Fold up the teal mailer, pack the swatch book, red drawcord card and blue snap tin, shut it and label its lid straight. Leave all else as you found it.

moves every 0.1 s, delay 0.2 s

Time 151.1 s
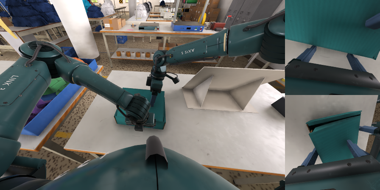C545 R512596336484597482492480402091e572510301 L499611308503597525599500488099e431531318 E506545

hold
R500501500499500500520
R500503506502500500500
R499506512505501499500
R499509512508501499500
R500512508509501499500
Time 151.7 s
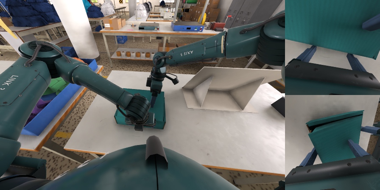C545 R512597337484597483492481402102e571511302 L499610308503597525599500489100e431531318 E506545

R501513505507501500500
R501512503504501500500
R500508502
hold
R500504501
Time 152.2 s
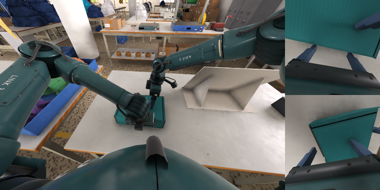C545 R512602341485599493490492401110e570511302 L498610309503597526599500489100e431530318 E506545

hold
R500501501502500500475 L499497499
R500483501 L495482492e497485497
R502463502502499500500 L489467487
R510452498502494500500 L475464493
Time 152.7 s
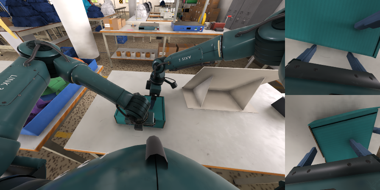C545 R512602341485599493491491401102e570511302 L498609308503597526599500489100e430530317 E506545

R520456494502487499500 L462470502
R531464491502480499500e527479482 L455475509
R540472488502474498500e533484481 L455477511
R544475486502472498500 L457476513499500501500
R545476487503472498500 L458474515498500501500
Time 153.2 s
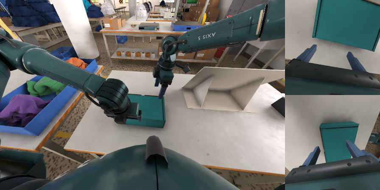C545 R522581338487599494512496401085e579501295 L482593307503597526599499489100e412520310 E506545

R544476487503472498500 L462470518497500501500
R544476487502472498500 L466467520495500501500
R545476488502472498500 L470465521494500501500
R545476488502471498500 L471464522493499501500e486494480
R544475487502471498500 L471464523493499501500e492493486
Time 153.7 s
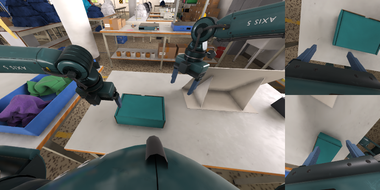C545 R545568331493600494560500420085e598497283 L462578316503598520599500489100e388519292 E506545

R544475487502472498500 L472464523493500501500e496494491
R544475488502472498500 L472465523493500501500e499494495
R544476488502472498500 L472465523493500501500
R544476487502471499500 L472464523493500501500
R541478488502473499500 L474466521494500502500
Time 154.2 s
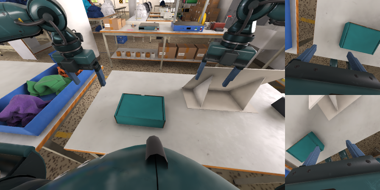C545 R569555325498600497592501460085e613499268 L447559328502600507599499490100e383516284 E506545

R526486493502483499500 L483479513
R509494498 L494493505499500501500
R500499500
L500501500
hold
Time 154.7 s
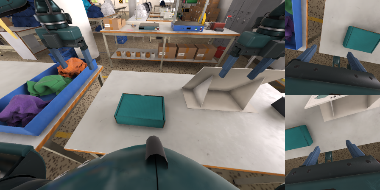C545 R582547321499600500599501490085e622503258 L438547335500600500599500490100e385513285 E506545

hold
hold
B499498502
B498494504
B497490506
B497487508
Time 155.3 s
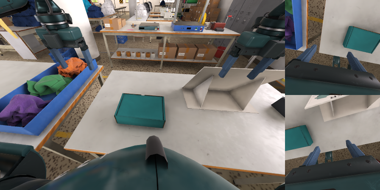C545 R582547321500600500599500490085e622503258 L438548335500600500599500490100e385513286 E506545

B496485510
B495482512
B493479513
B493476515
B492474517
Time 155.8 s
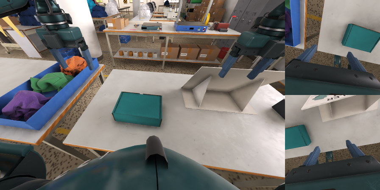C545 R582547321500600500599500490085e621503258 L438548335500600500599500490100e385513286 E506545

B492471519
B491469520
B491467521
B490465523
B490464524
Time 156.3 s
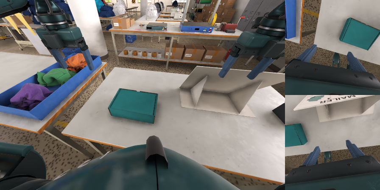C545 R582547321500600500599500490085e620503258 L438548335500600500599500490100e384513287 E506545

B490462525
B489461525
B489460526
B489459526
B489459526
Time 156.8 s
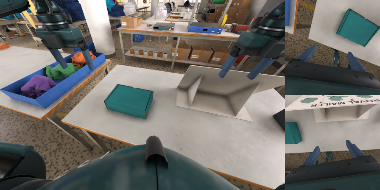C545 R582548321500600500599500490085e620503257 L438548335500600500599500490100e384513287 E506545

B488459527
B488459527
B489459527
B489460526
B489460525
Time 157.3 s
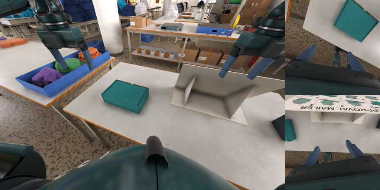C545 R582547321500600500599500490085e620503258 L438548335500600500599500490100e384513287 E506545

B489461525
B490463524
B490465523
B491466522
B491468521
